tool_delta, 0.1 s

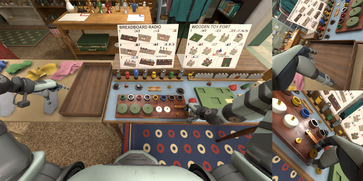R 312 585 262, 0 100 -1, 1 1 100, 33, tips 12 16 105, 20 62 105, 5 62 105, -8 34 55. L -380 422 283, 0 100 0, -52 0 -86, 61, tips 12 11 103, 13 -89 104, 5 -36 62, -9 -34 55. Base. Camera 1397, 0 80 59, 100 0 0

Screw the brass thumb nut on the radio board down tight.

R500502499499500456500t500499500i500499500m500500500r500500500 L500500500500500500501t500500500i500499500m500500500r500500500 B500500500
